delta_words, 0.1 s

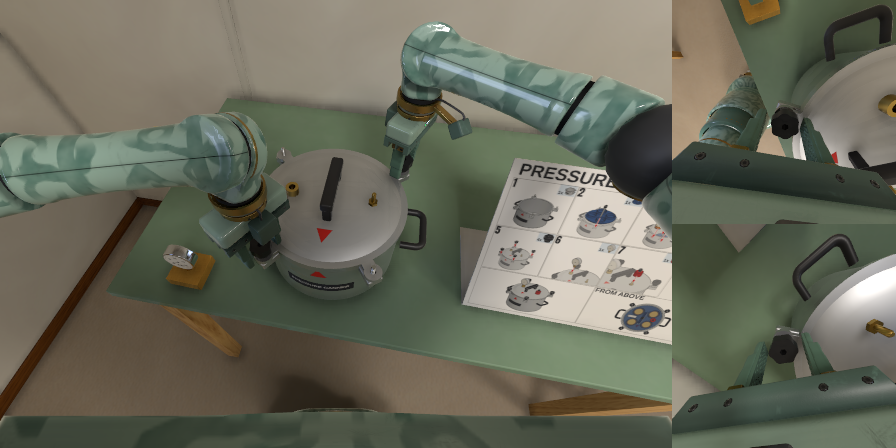R 131 443 442, 0 100 0, -58 0 -82, 48. L -121 441 249, 0 100 0, 66 0 75, 48. Base. Head 0 56. Camera 620, 0 83 56, 100 0 0

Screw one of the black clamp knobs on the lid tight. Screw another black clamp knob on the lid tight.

R right 0 ccw 26 L up 1 away 1 ccw 27 B500500500 E500500
